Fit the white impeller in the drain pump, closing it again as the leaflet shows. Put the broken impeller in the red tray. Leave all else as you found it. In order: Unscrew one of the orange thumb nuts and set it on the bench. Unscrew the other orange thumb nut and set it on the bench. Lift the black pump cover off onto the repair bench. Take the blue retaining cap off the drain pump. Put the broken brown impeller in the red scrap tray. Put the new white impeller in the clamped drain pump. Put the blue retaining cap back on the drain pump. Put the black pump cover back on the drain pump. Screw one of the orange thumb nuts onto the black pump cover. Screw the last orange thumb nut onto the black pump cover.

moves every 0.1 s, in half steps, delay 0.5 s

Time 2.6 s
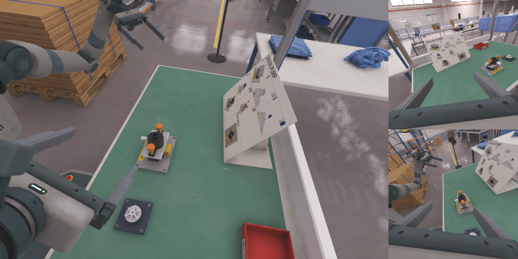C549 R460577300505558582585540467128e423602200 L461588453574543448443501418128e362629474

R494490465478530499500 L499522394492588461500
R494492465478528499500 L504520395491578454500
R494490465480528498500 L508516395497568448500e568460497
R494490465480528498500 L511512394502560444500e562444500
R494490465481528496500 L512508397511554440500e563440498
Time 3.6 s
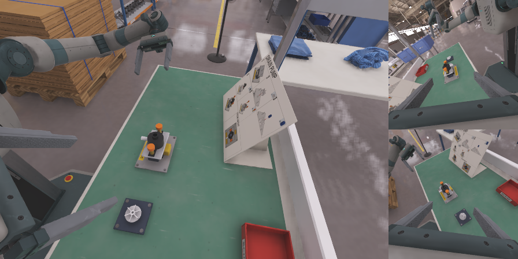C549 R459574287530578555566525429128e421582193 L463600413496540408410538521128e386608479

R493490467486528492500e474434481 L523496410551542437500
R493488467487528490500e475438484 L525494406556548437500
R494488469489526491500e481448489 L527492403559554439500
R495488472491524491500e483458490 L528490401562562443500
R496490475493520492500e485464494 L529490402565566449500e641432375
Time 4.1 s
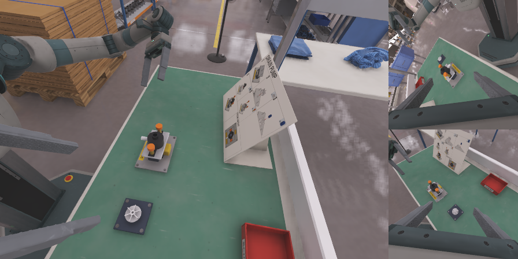C549 R459573281542582539551514415128e419572191 L466602395491562422443561555128e402605474

R496492479493516492500e485468494 L526496404565576456500e619402385
R494494485494512494500e485470494 L525508411566584464500e593380398
R496494491497508496500e489478496 L518524427558590475500e568384419
R496496495e493492496 L510544449548588488500e544404442
Re497498498 L505552471534576501500e524430465
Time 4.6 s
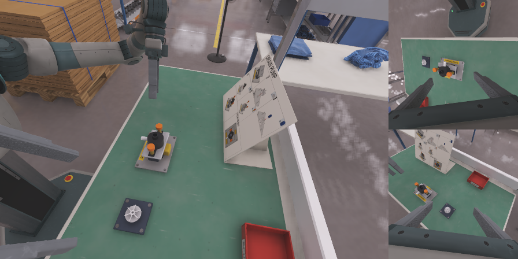C549 R458571275553582523535504406128e414559187 L472601376500589454495545589128e429601456

L500550488519558506500e509454484
L497536496510538508500e501474498
Le498488503
hold
L497500501
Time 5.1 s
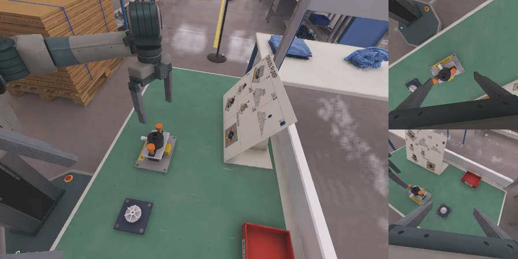C549 R458570273557580517528500404128e411553186 L476606360504600494555503584128e449580436

hold
hold
R497498501
hold
R495496502 L496496500
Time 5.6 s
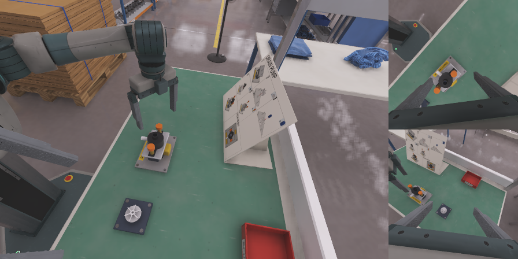C549 R458570273557580517528500404128e411553186 L476612359500600500572500570128e450574434

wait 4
L500514500501500498460e497496505
L500530500501500498460e493494512
L499546502501500498460e490486513
L499550502498500499460e490488515
L499544502498500499460e492498514
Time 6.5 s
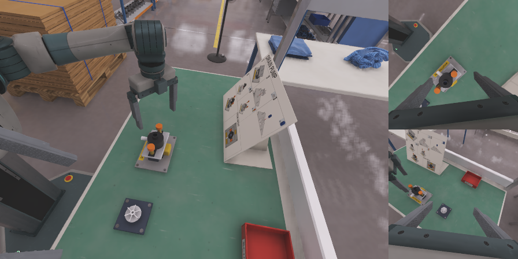C549 R458570273557580517528500404128e411553186 L476611360500600500572500570128e450573434

L499534502498500499478e496506507
L498526499
L497522501
L498510499
L498504499
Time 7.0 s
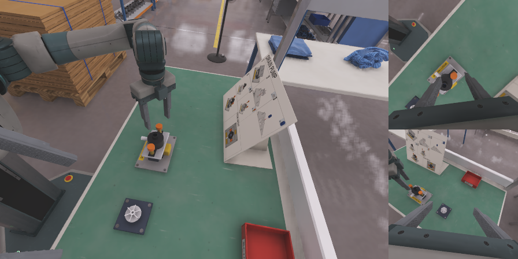C549 R458570273557581517528500404128e411553186 L476618360500600501572499570058e448572436

hold
hold
L498498499500500500464
hold
hold
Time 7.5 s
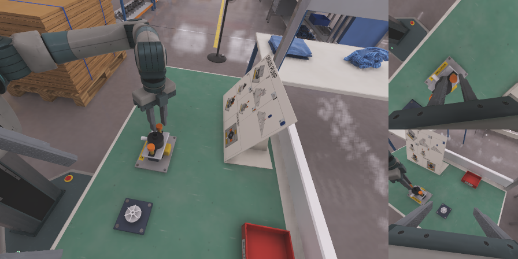C549 R458570273557580517528500404128e411553186 L476624360500600500572500570036e447573438

hold
hold
hold
L496498500500468500500
L496498500500432500500
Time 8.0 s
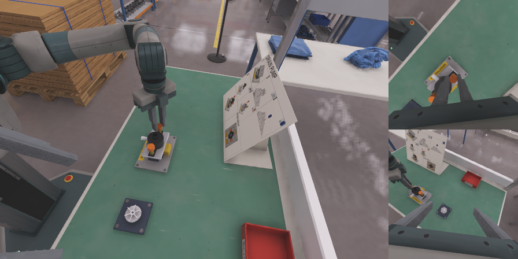C549 R458570273557580517528500404128e411553186 L477624360501600500572499570023e448573438

L496498500500394500500
L497498498500370500500e501492498
L497498498500358500500
L497498498500352500500
L496498500500352500500
L496498500498352499500e498492503
L496498500498352499500
L496498500498352499500
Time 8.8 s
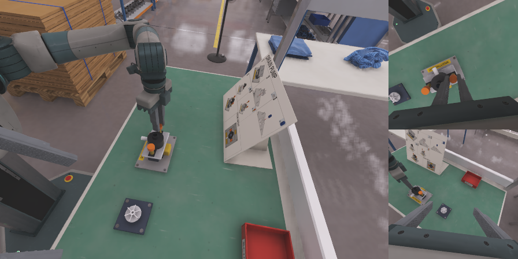C549 R458570273557580517528500404128e411553186 L477624360501600500532499595023e448573438

L496498500500350500500e499492502
L496498500498350499500
L496498500498350499500
L496498500498352499500e498488499
L496498500498352499500
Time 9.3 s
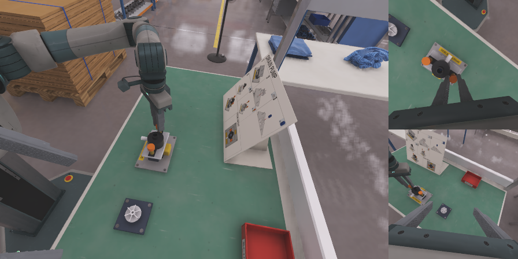C549 R458570273557580517528500404128e411552186 L477624360501600500434500575023e447571438

L496498500500352500500
L496498500500350500500
L496498500500350500500
L496498500500350500500e499490502
L496498500500352500500
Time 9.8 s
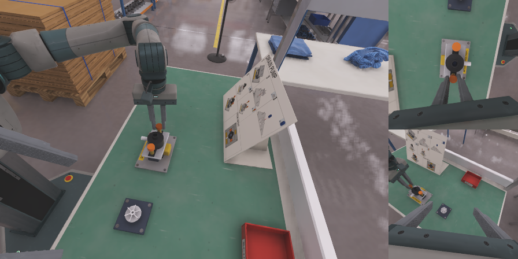C549 R458570273557580517528500404128e411553186 L477624360500600500402500481023e447569438

L494498499500352500500
L494498499500352500500
L494498499500350500500e499484497
L494498499500352500500
L494498499500364500500
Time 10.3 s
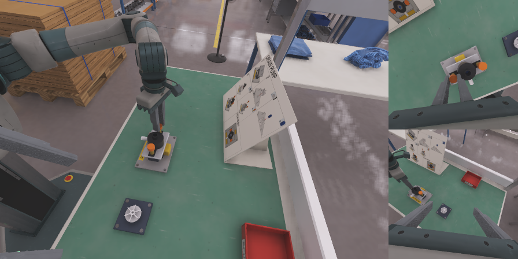C549 R458570273557580517528500404128e411553186 L477624360500600500468500405023e447567439

L494498499499384502500
L494498499497416501500
L494498499497448501510
L494498499500474500509
L497498501500490500500
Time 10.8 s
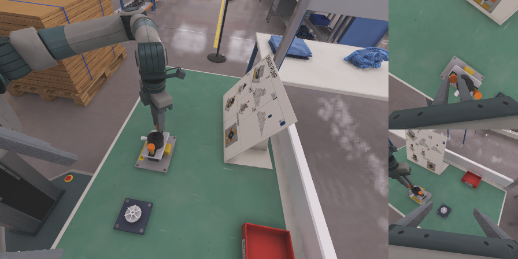C549 R458570273557580517528500404128e411553186 L477624360501600500565500424023e446564439

L500498500
hold
hold
hold
L497498501500532500500
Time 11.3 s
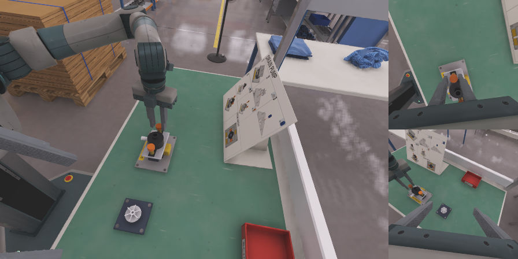C549 R457570273557580517528500404128e411553186 L476624360500600500596500472032e446563439

L497498501500568500500
L497498501500606500500
L500498500500628500500e503510499
L500498500500640500500
L500500500500646500500
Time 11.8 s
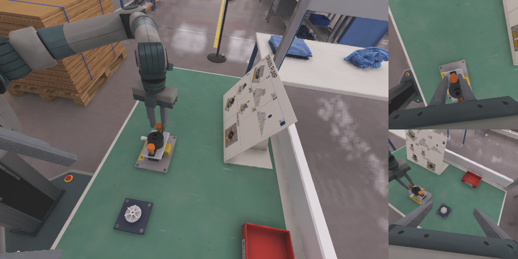C549 R458570273557580517528500404128e411553186 L476624360500600500596500473032e446563439

L498500499500648500500
L498498499500648500500e503512499
L498498499500648500500
L500498500500648500500
L500498500500648500500
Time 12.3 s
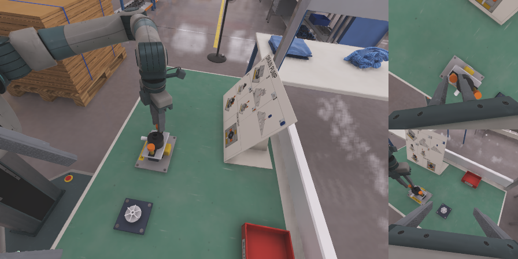C549 R458570273557580517528500404128e411553186 L476624360500600500550500413032e446564439

L500498500500648500500e503512499
L497500501500648500500
L497500501500648500500
L497498501500648500500e501506498
L498498499500648500500
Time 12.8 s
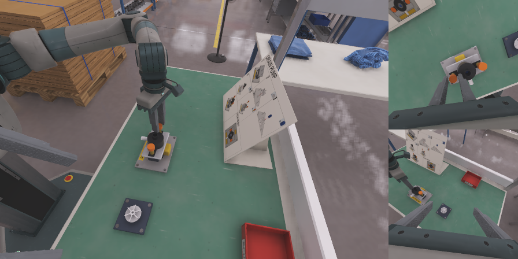C549 R458570273557580517528500404128e411553186 L477624360500600500450500413032e447567438

L498498499500650500500
L498498499500650500500
R497498501 L497498501500648500500
L497498501500648500500e503506495
L498500499500648500500
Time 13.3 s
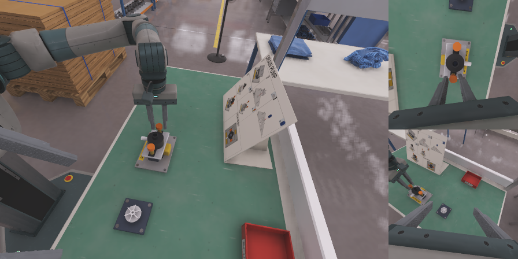C549 R458570273557580517528500404128e411553186 L477624360500600500400500500032e447569438

L500498500500648500500
L498498499500648500500
L498498499500646500500
L497498501501636498500e504504493
L497500501501618498500
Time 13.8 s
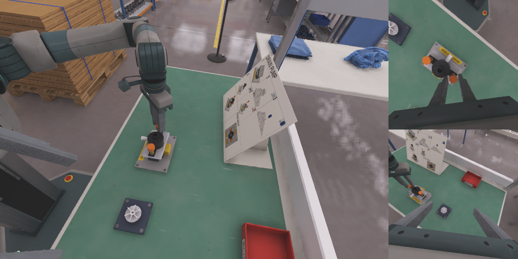C549 R458570273557580517528500404128e411553186 L477624360500600500450500587032e447571438

L497498501500584500500
L497500501500552500500
hold
hold
hold
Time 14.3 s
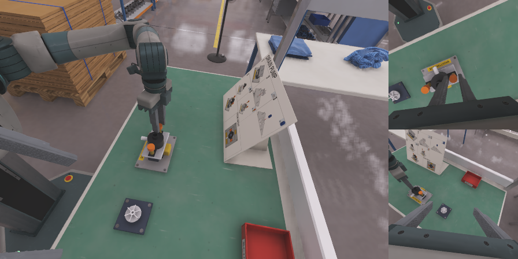C549 R458570273557580517528500404128e411553186 L477624360500600500547500588032e447573438

L498496499500500500487
hold
hold
hold
L498498499500500500493
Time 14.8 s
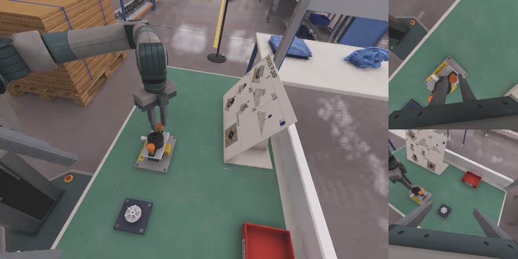C549 R458570273557580517528500404128e411553186 L477624360500600500571500570032e447573438

L498498499500500500504
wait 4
L498498499500468500500
L498496499500432500500
L498496499500394500500
L498496499500372500500
L498496499500360500500e500492500
L498496499500354500500
L498496499500352500500
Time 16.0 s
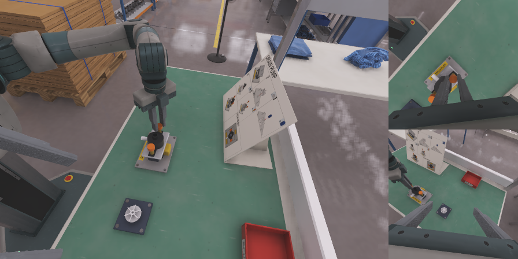C549 R458570273557580517528500404128e411553186 L477624360500600500569500572024e448573438

L498496499500352500500e499490502
L498496499500352500500
L498496499500352500500
L498496499500352500500
L498496499500352500500e499490502
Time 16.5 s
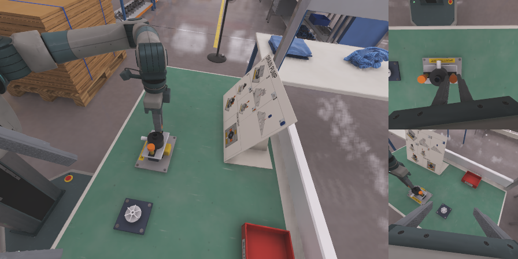C549 R458570273557580517528500404128e411553186 L477624360500600500491500600024e447572438

L498496499500350500500
L498496499500350500500
L498496499500350500500e500490500
L498496499500352500500
L498496499500352500500
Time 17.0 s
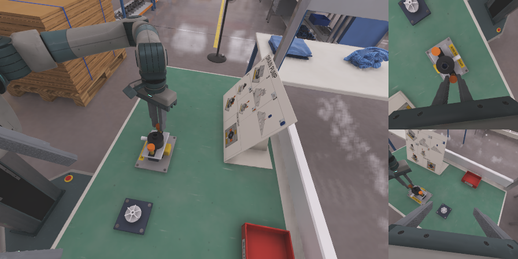C549 R458570273557580517528500404128e411553186 L477624360500600500409500542024e447570438

L498496499498352499500e498488499
L498496499498352499500
L498496499498352499500
L498496499500352500500
L498496499500350500500e499484497
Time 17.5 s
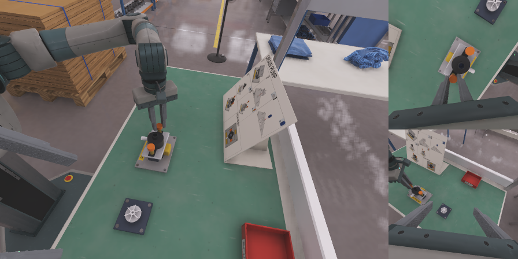C549 R458570273557580517528500404128e411553186 L477624360500600500418500442024e447568438

L498496499500350500500
L498496499500354500500
L498496499500366500500
L498496499500384500500
L498496499500416500500
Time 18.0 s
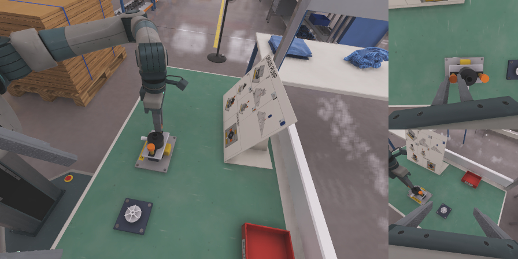C549 R458570273557581517528500404128e411553186 L477624360500600500508500400024e447566439

L498496499500448500510
L498496499500474500508
hold
hold
hold
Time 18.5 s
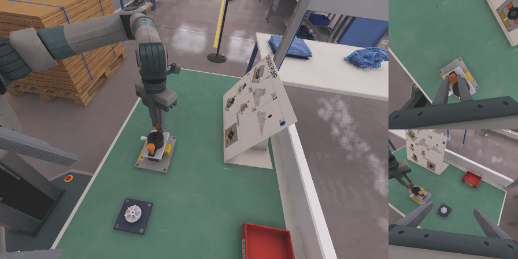C549 R458570273557580517528500404128e411553186 L477624360500600500588500452024e446564439

hold
L499500502500532500500
L499500502500568500500
L499500502500606500500e502508501
L497498501500628500500
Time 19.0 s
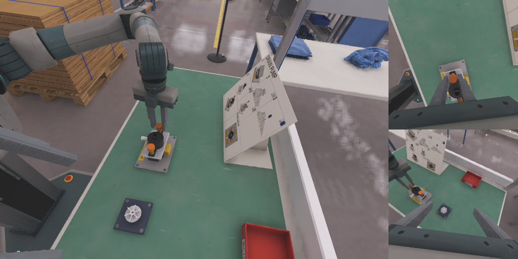C549 R458570273557580517528500404128e411553186 L477624360500600500596500474032e446563439

L497498501500640500500
L498498499498646499500
L498498499498648499500e502512501
L498498499498648499500
L497498501501648498500
L497500501501648498500
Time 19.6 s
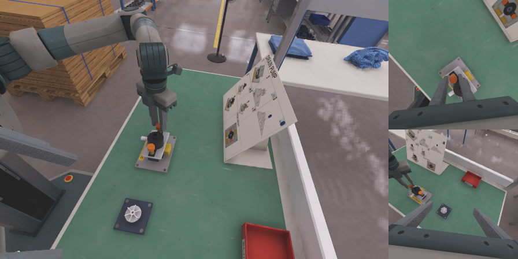C549 R458570273557580517528500404128e411553186 L477624360500600500573500432032e446564439

L498498499500650500500
L498498499500650500500e503506495
L497498501500648500500
L498498499500648500500
L497498501500648500500
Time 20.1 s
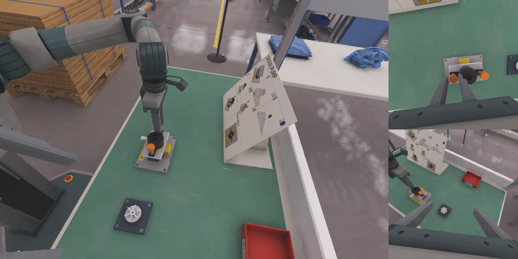C549 R458570273557580517528500404128e411553186 L477624360500600500479500402032e447566439

L498498499500648500500
L498498499500648500500e503512499
L497498501500648500500
L497498501500648500500
L497500501500648500500
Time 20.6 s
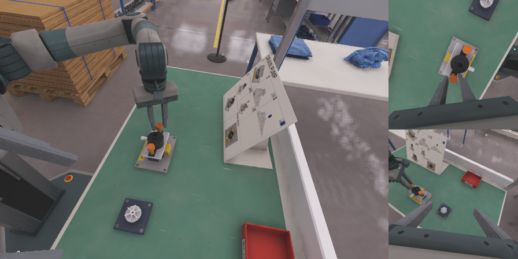C549 R458570273557581517528500404128e411553186 L477624360500600500405500469032e447568438

L500498500500650500500e503504495
L498498499500650500500
L498498499500648500500
L498498499501646498500
L498498499501634498500
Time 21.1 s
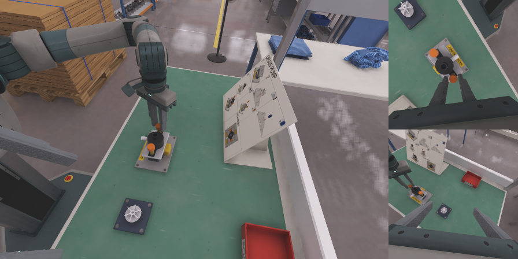C549 R458570273557580517528500404128e411553186 L477624360500600500425500567032e447571438

L497498501500618500500
L497498501500584500500
L497498501500552500500
hold
hold
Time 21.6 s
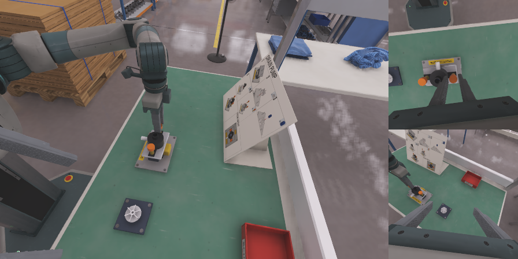C549 R458570273557580517528500404128e411553186 L477624360500600500520500598032e447572438

hold
L498498499500502500487
hold
hold
hold
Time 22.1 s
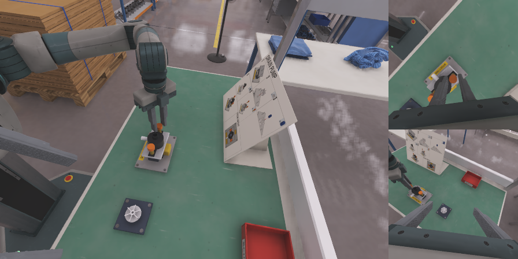C549 R458570273557580517528500404128e411553186 L477624360500600500570500571032e448574438

L500498500500500500492
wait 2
L500498500500466500500e500492500
L500498500500432500504
L500498500500394500500
L500498500500372500500
L500498500500358500500
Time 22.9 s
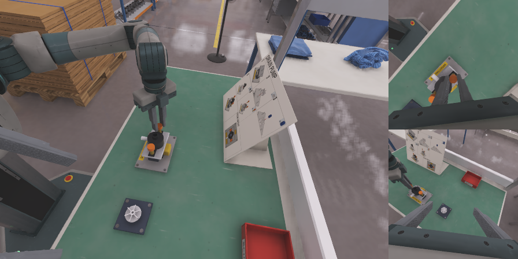C549 R457570273557580517528500404128e411553186 L477624360500600500572500570024e448574438

L500498500500352500500e499492502
L500498500500350500500
L500498500501350498500
L500498500501350498500
L499498502500350500500e498486499
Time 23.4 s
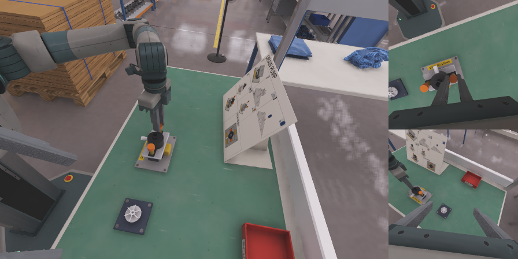C549 R458570273557580517528500404128e411553186 L477624360500600500522500597024e448573438

L499498502500350500500
L499498502500350500500
L499498502500350500500
L499498502500350500500
L499498502500350500500
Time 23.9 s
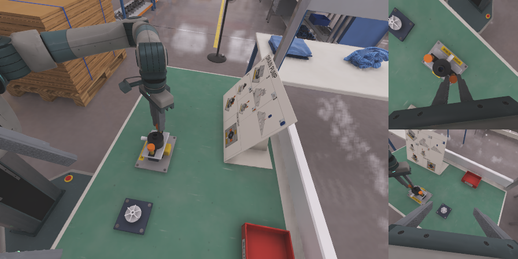C549 R458570273557580517528500404128e411553186 L477624360500600500427500569024e447571438

L499498502500350500500
L499498502500352500500e500488500
L499498502500352500500
L499498502500352500500
L499498502500352500500
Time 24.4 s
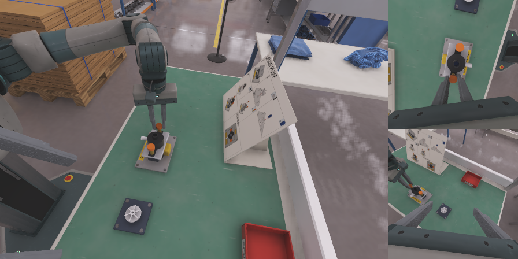C549 R458570273557580517528500404128e411553186 L477624360500600500404500471024e447569438

L499498502500352500500e499484497
L499498502500350500500
L500498500500350500500
L500498500500354500500
L500498500500366500500
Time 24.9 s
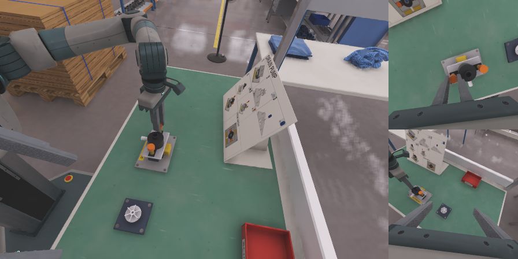C549 R458570273557580517528500404128e411553186 L477624360500600500477500403024e447567439

L498498499500384500500
L500498500500416500500
L500498500500448500510
L500498500500474500508
hold
